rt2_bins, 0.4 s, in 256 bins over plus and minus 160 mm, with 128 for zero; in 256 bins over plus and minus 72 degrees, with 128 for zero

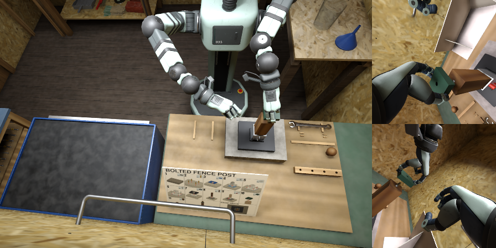R 612 28 386, 30 52 -80, 39 69 60, 20, tips 14 17 90, 14 62 92, 5 36 62, -8 34 56. L 577 174 368, 0 38 -93, -100 1 1, 53, tips 13 -7 105, 19 -73 106, 5 -73 105, -9 -36 46. Base. Camera 960 -54 1136, -38 -12 -92, -10 99 -9

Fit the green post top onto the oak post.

0 129 128 129 129 127 128 193 128 128 128 128 128 128 128 128 128 128 128 128 128 125 121 128 128 128 134 129 128 128 128 128 128 127 128 129 128 128 128 128 128 128
